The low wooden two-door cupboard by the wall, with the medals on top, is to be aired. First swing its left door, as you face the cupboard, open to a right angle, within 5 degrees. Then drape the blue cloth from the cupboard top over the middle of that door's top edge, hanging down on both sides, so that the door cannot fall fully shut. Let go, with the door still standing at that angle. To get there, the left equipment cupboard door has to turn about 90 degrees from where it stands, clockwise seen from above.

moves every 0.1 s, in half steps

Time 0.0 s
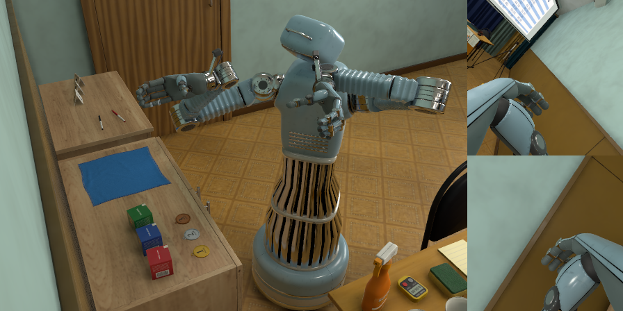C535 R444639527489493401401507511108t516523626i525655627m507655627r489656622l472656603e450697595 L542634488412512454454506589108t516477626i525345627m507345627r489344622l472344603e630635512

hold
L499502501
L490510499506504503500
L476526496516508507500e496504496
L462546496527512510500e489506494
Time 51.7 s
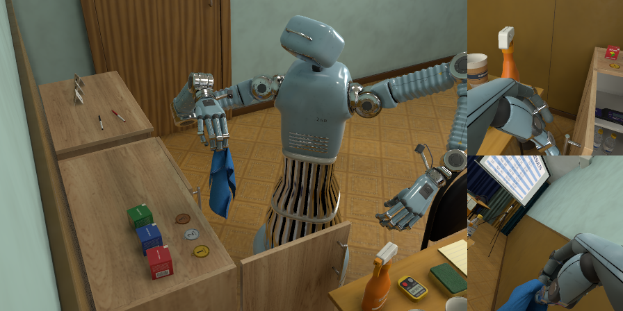C535 R489672507511591460524459412000t515578624i521590627m505589627r489590622l472593606e448698606 L612725495452576544554486583045t516441627i525380628m506380627r489379622l473377606e676636555

R596504446499476499500
R596504446499480499500
R596504446499484499500
R596506446499490499500
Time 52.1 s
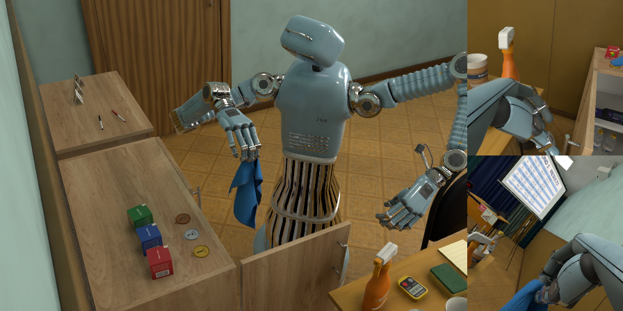C535 R510673495517591463537459417000t515578624i521590627m505590627r489590622l472593606e451696587 L612725495452576544554486583045t516441627i525380628m506380627r489379622l473377606e676636555

R596506446499494499500e542508406
R597504444
R596504440
R592504439
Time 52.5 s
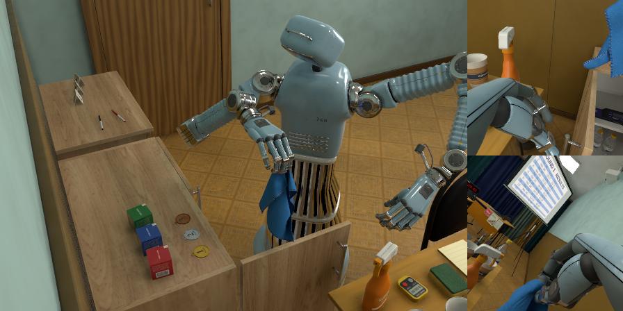C535 R531675483518591463539459418000t515578624i521590627m505590627r489590622l472593606e462696567 L612725495452576544554486583045t516441627i525380628m506380627r489379622l473377606e676636555

R589504436
R586504430
R576510429
R562520432
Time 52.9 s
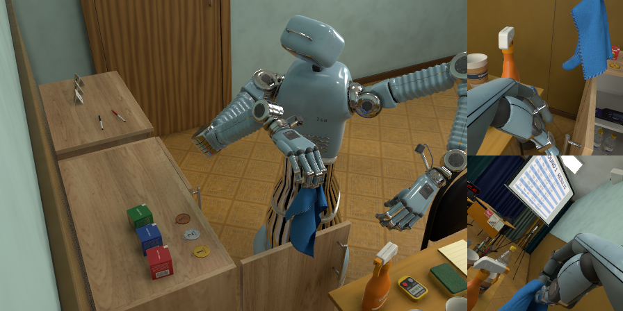C535 R550676468518591463539459418000t515578624i521590627m505590627r489590622l472593606e476695551 L612725495452576544554486583045t516441627i525380628m506380627r489379622l473377606e676636555

R541546450
R521576473
R506596491
R497604503t503516492i500488495
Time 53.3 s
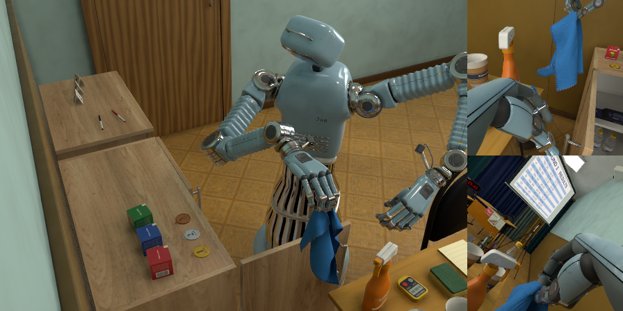C535 R556691461518591463539459418000t515578624i521590627m505590627r489590622l472593606e482704550 L612725495451576544554486583045t516441627i525380628m506380627r489379622l473377606e676636555

R492604517t503512494i501490496m500494497
R486600528t502508496i500493497m501495498
R480590537t501505498i499496498m501496498
R478584545
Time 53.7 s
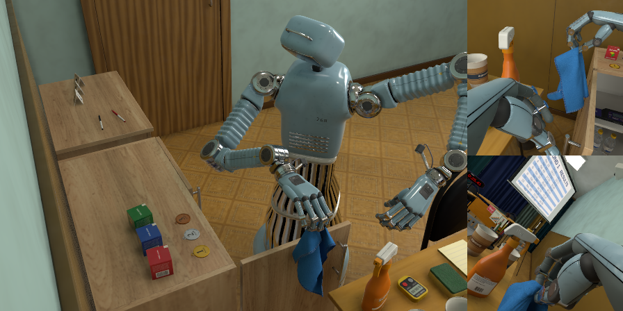C535 R553712467518591462539458418000t516578624i524590627m507590627r489590622l472593606e480718562 L612725495451575544554486583045t516441627i525380628m506380627r489379622l473377606e676636555

R475574551
R471562558
R469546565i499495498
R465532569t501507497i498494498
